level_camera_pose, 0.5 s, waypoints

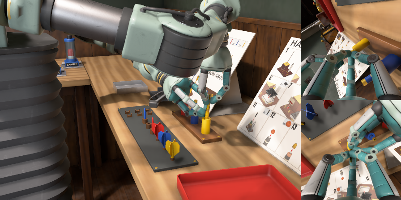R 154 270 791, -5 100 9, 65 -3 76, 2, tips 0 -9 146, 8 -1 145, -6 10 147. L 143 308 809, 57 38 -73, -23 93 30, 0, tips 0 9 146, 8 -1 147, -6 -3 146. Base. Camera 1164, 0 32 95, 100 1 0
R539567448495600509565497576002t500500500i500500500m500500500 L536577452557538427477593530000t500500500i500500500m500500500 B500500500

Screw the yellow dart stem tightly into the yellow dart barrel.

R539568448495600509562496578011t500495500i505504500m494500500 L536577451557538427477593530001t500496499i493501497m505500498
